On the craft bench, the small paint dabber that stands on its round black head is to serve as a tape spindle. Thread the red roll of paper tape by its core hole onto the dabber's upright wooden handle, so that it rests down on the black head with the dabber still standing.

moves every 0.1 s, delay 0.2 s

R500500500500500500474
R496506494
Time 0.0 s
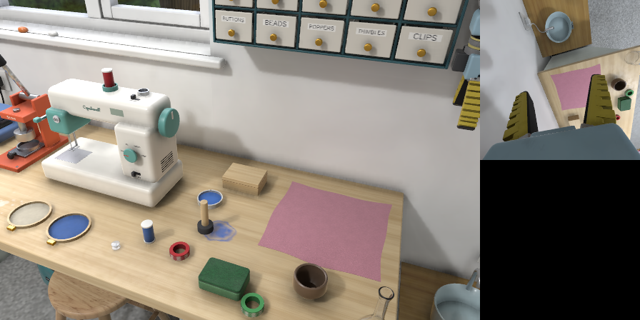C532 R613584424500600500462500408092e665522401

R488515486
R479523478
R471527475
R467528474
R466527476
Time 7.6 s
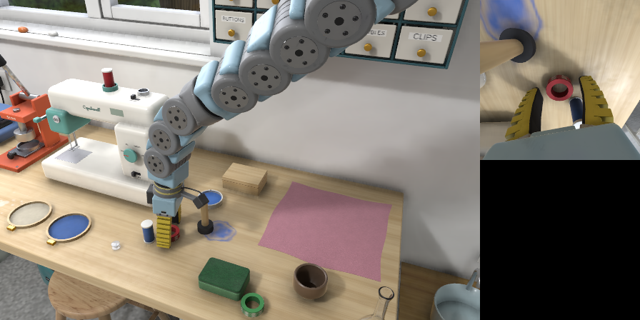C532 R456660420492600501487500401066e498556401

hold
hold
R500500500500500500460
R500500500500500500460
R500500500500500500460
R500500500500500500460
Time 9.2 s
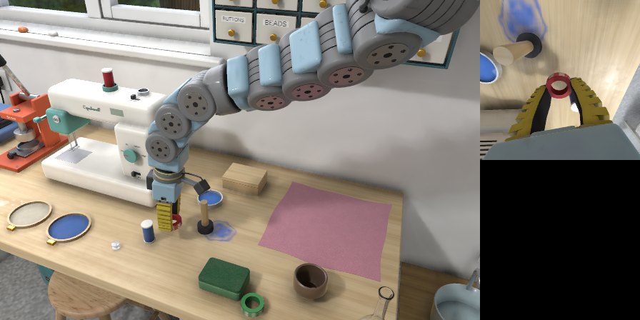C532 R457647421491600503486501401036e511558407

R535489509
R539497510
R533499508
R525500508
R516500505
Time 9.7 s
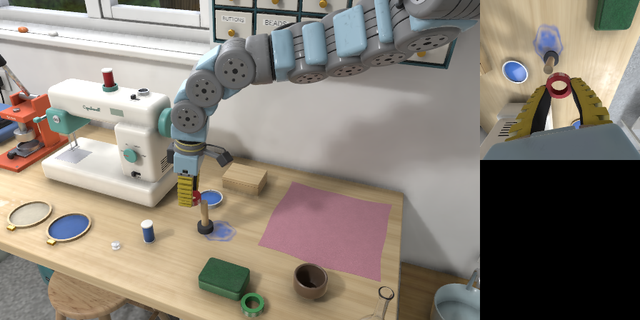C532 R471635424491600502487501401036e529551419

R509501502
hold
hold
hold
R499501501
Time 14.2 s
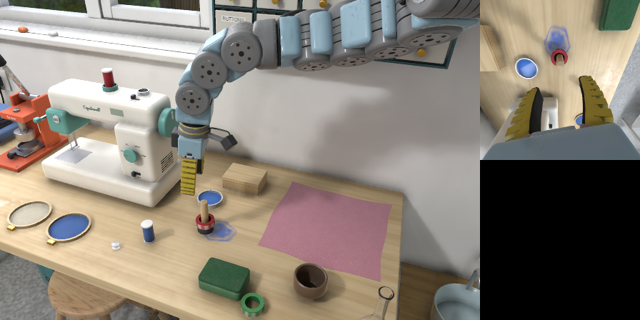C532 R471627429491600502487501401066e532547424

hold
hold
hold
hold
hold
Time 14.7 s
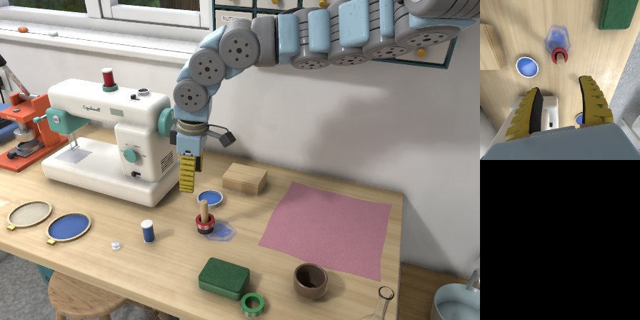C532 R471627429491600502487500401066e532546424

hold
hold
hold
hold
hold
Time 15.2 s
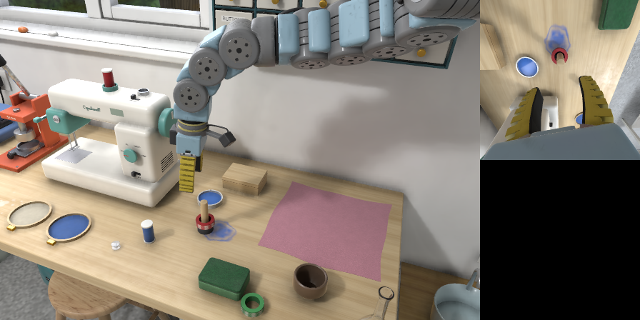C532 R471627429491600501487500401066e531546424

done
